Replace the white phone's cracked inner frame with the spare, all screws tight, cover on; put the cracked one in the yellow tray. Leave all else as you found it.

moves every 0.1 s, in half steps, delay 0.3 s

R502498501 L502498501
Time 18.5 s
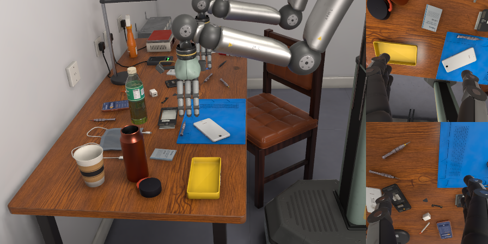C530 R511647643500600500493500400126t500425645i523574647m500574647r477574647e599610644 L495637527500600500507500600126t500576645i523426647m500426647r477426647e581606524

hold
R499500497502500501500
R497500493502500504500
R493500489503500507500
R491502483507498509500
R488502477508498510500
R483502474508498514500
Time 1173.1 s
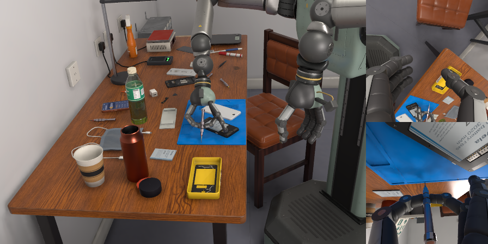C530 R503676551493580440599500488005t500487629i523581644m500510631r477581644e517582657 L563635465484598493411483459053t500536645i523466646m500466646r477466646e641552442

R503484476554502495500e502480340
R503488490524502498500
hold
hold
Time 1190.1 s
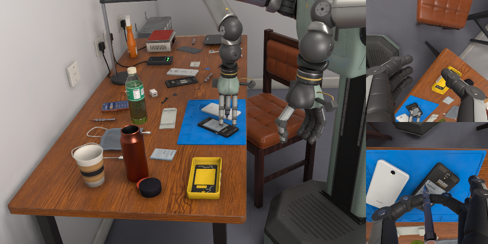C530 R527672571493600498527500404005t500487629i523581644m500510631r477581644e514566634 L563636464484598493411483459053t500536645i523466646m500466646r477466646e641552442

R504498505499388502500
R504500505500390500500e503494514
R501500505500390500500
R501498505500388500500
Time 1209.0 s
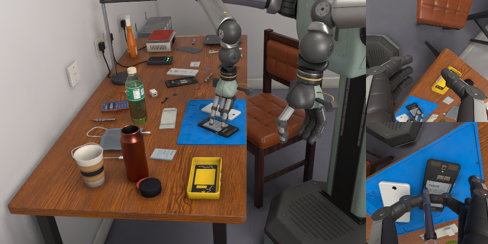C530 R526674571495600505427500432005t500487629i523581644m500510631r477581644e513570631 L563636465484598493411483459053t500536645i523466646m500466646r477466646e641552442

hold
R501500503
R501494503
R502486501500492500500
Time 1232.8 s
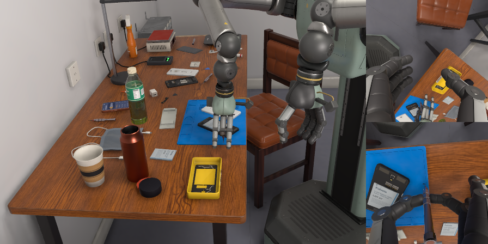C530 R521676541493600501487500401005t500487629i523581644m500510631r477581644e515572606 L563636464484598493411483459053t500536645i523466646m500466646r477466646e641552442

R500500500
R499500497
R500498496
hold
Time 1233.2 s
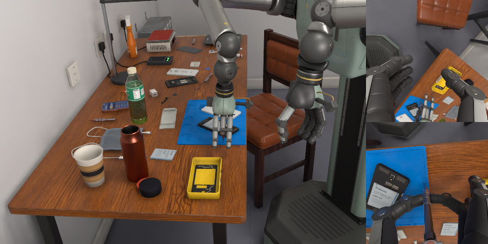C530 R521676541493600501487500401005t500487629i523581644m500510631r477581644e515572606 L563636464484598493411483459053t500536645i523466646m500466646r477466646e641552442

R501498498
R501498498
R500498496
R499496497
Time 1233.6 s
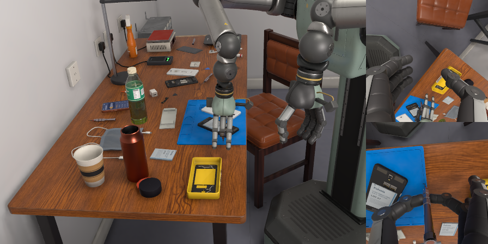C530 R521676540493600501487500401005t500487629i523581644m500510631r477581644e515572605 L563636464484598493411483458053t500536645i523466646m500466646r477466646e641552442

R501494498
R502488501
R501484503
hold
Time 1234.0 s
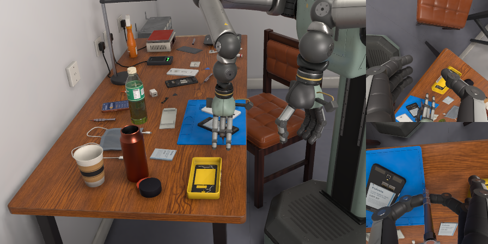C530 R521675539493600501487500401005t500487629i523581644m500510631r477581644e516572604 L563636464484598493411483458053t500536645i523466646m500466646r477466646e641552442

R501496503
hold
hold
R505498512486466503500
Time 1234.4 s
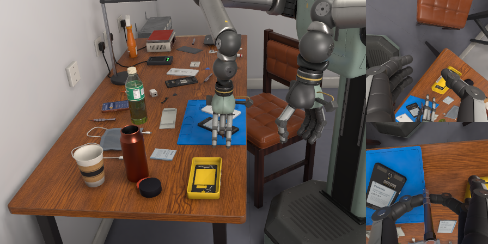C530 R520673539493600501487500401005t500487629i523581644m500510631r477581644e516571604 L563636464484598493411483459053t500536645i523466646m500466646r477466646e641552442

R507498523474430508500e483492588
R507498532470418512500e484496605
R507500527469420517500e489506605
R506504525469420521500e494516608
R506504525470420527500
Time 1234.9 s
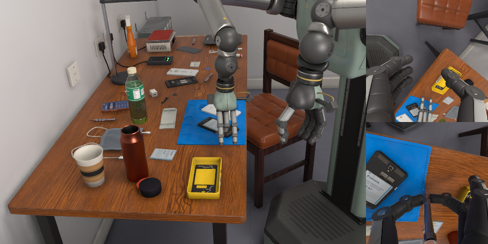C530 R521673542491598483528486405005t500487629i523581644m500510631r477581644e513570619 L563636465484598493411483459053t500536645i523466646m500466646r477466646e641552442

R506506525472420532500
R507508523471424537500
R506510522473428542500e518544599
R502510520476434541500e522540588
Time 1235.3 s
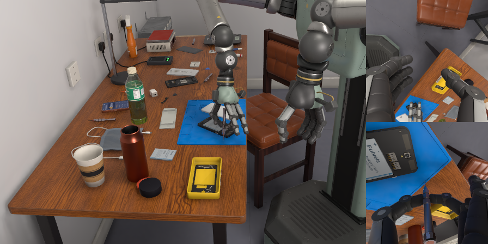C530 R523674547491588454584482449005t500487629i523581644m500510631r477581644e513575642 L563636464484598493411483458053t500536645i523466646m500466646r477466646e641552442

R503506511484458528500e516530551
R501502505493484512500e507512523
hold
hold
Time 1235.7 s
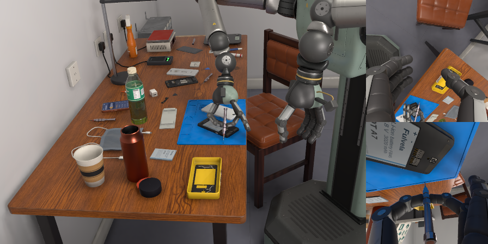C530 R523676550491578438599500485005t500487629i523581644m500510631r477581644e518583660 L563636465484598493411483459053t500536645i523466646m500466646r477466646e641552442

hold
hold
R502502501500498500500
R502506501e499512497
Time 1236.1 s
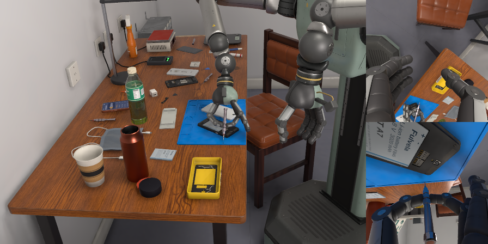C530 R523676550491578438599500486005t500487629i523581644m500510631r477581644e518583661 L563636465484598493411483459053t500536645i523466646m500466646r477466646e641552442

R500506500e498518499
R500504500e499520502
Re501510503
hold
hold
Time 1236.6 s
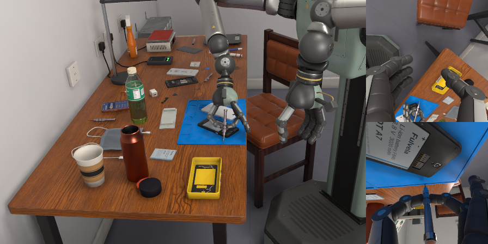C530 R523677549492578438599500487005t500487629i523581644m500510631r477581644e518586661 L563635465484598493411482459053t500536645i523466646m500466646r477466646e641552442

hold
hold
R502500501
R501500498
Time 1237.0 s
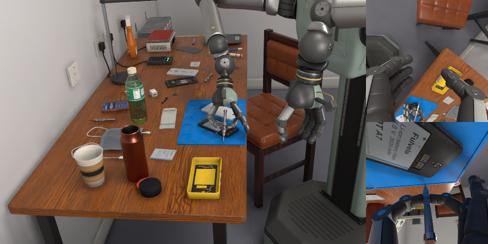C530 R523678549492578438599500487005t500487629i523581644m500510631r477581644e518587661 L563635465484598493411483459053t500536645i523466646m500466646r477466646e641552442

hold
R501498498
R501498498
hold
hold
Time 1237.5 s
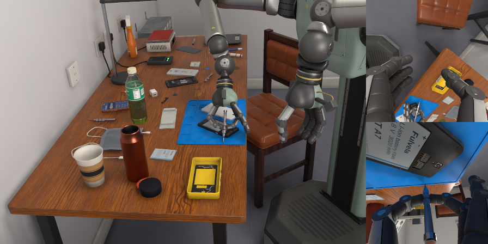C530 R523678549492578438599500487005t500487629i523581644m500510631r477581644e518587661 L563636465484598493411483459053t500536645i523466646m500466646r477466646e641552442

hold
hold
hold
R502496501
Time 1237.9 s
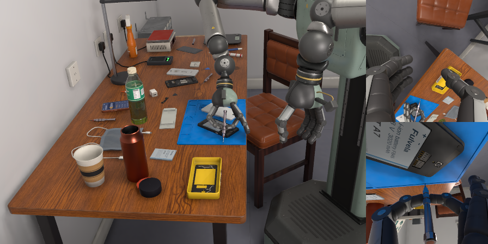C530 R523678549492578438599500487005t500487629i523581644m500510631r477581644e518587661 L563636465484598493411483459053t500536645i523466646m500466646r477466646e641552442

R502494501
R502494501
R502492501
R501488498505500499500
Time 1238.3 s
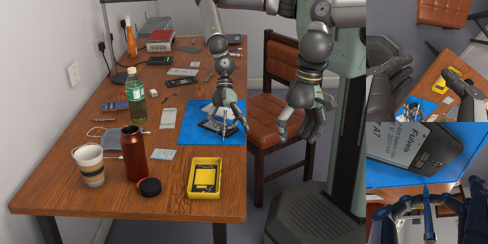C530 R523677549492578438599500487005t500487629i523581644m500510631r477581644e518587661 L563636465484598493411483459053t500536645i523466646m500466646r477466646e641552442

R501482487531498495500
R497476473558498493500e464438349
R494476466571500493500e475440311
R495478465574502493500
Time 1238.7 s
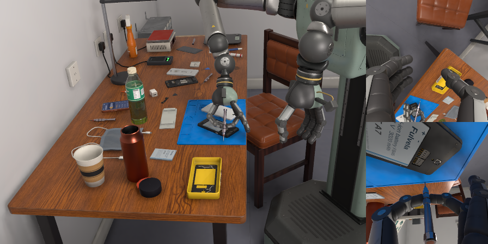C530 R523675548494583445599499488005t500487629i523581644m500510631r477581644e516582654 L563635465484598492411483459053t500536645i523466646m500466646r477466646e641552442

R497482473559502495500
R503488488529502498500
R503496502509500501500
hold
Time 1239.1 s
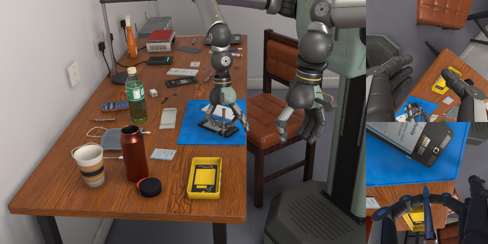C530 R522672542499599486599500487005t500487629i523581644m500510631r477581644e514570616 L563636464484598493411483458053t500536645i523466646m500466646r477466646e641552442

R500500504500500500500
R500500500
hold
R501498498
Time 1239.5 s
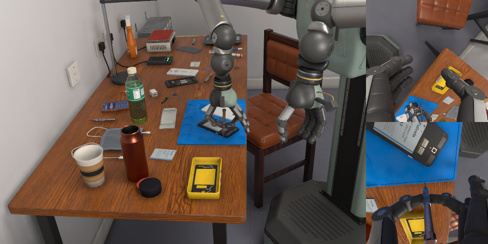C530 R522671542499600494599500487005t500487629i523581644m500510631r477581644e514569613 L563635465484598493411483459053t500536645i523466646m500466646r477466646e641552442

hold
hold
R501500503
hold
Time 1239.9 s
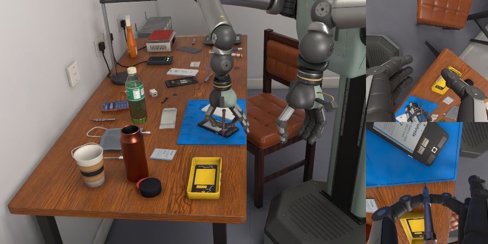C530 R522671541499600494599500487005t500487629i523581644m500510631r477581644e514570613 L563636464484598493411483458053t500536645i523466646m500466646r477466646e641552442

hold
hold
hold
R496496514500450500500
